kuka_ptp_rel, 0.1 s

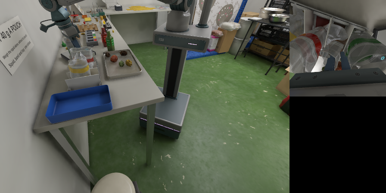R joints 15 74 -63 61 54 84 137, 532 -413 954, -18 8 -98, -40 -92 0, 16. Torso joints 603. Base. Camera 1029 191 1236, -69 -30 -66, -40 92 0

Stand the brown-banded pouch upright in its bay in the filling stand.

PTP_REL {A1 -0.60, A2 -0.63, A3 -0.19, A4 1.68, A5 0.52, A6 -1.01, A7 -0.93}
